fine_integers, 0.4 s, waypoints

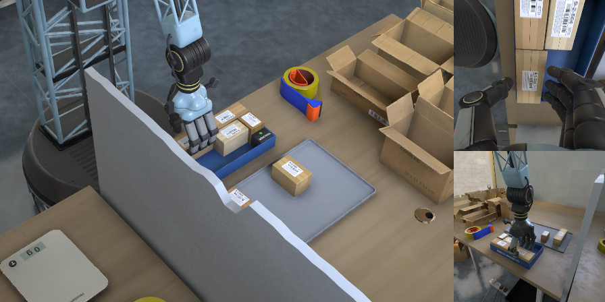R 604 -91 75, 0 -1 -100, 100 1 0, 62, tips 0 -43 176, 30 42 178, 0 42 178, -30 42 178. Base. Camera 1669 -936 1448, -51 47 -72, 65 76 4
60353,-9132,7546,22134,22265,-110,6203,0,-4341,17560,3034,4184,17811,0,4192,17832,-3034,4200,17783,0,0,0

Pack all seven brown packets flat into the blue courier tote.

63717,-6747,10546,19699,24418,-83,6638,0,-4617,17561,3034,4497,17813,0,4505,17834,-3034,4400,17783,22,0,0
